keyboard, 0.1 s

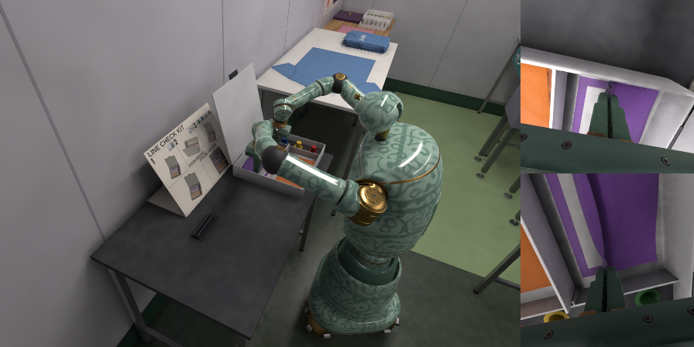R 127 915 1254, -7 100 4, -91 -8 41, 2. L 38 914 1060, -6 100 1, -91 -6 41, 2. Base. Camera 1765, 4 66 75, 100 -6 0

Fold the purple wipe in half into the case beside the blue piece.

R> d8 f8 s4 k1 l1 L> d8 f8 s4 l1
